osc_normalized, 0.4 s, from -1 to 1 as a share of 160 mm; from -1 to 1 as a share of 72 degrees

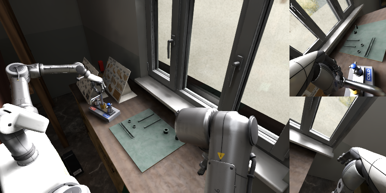R 454 -482 1223, 0 1 -100, 88 -48 0, 104, tips 9 -10 133, 25 112 135, 7 113 135, -11 113 131. L 591 483 989, 2 1 -100, -77 64 0, 10, tips 16 -37 134, 26 -62 134, 7 -64 134, -11 -46 60. Base. Camera 101 -566 1690, 55 61 -57, 71 -70 -5

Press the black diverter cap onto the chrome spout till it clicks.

[0.002, 0.006, 0.002, 0.000, 0.000, 0.000, -1.00, 0.000, 0.000, 0.000, 0.000, 0.000, 0.000, 0.000, 0.000, 0.000, 0.000, 0.000, 0.000, -0.004, 0.004, 0.063, 0.000, 0.000, 0.000, 1.00, 0.000, 0.008, 0.009, 0.000, 0.000, 0.000, 0.000, 0.000, 0.000, 0.000, 0.000, 0.000, 0.000, 0.000, 0.000]
